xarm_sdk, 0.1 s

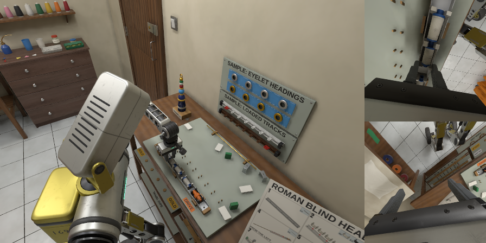R 270 -300 315, 0 0 -100, 0 100 0, 110. L 260 312 67, -6 11 -99, -90 -43 0, 31. Base. Camera 259 -367 862, 8 77 -64, 99 -11 -1
right.set_servo_cartesian([270.0, -299.5, 314.9, 180.0, 0.0, 180.0])
right.set_gripper_position(850)
left.set_servo_cartesian([259.7, 312.2, 67.1, 179.8, 7.0, -64.4])
left.set_gripper_position(240)
base.move(0.0, 0.0, 0.0)

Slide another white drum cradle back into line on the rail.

left.set_gripper_position(194)
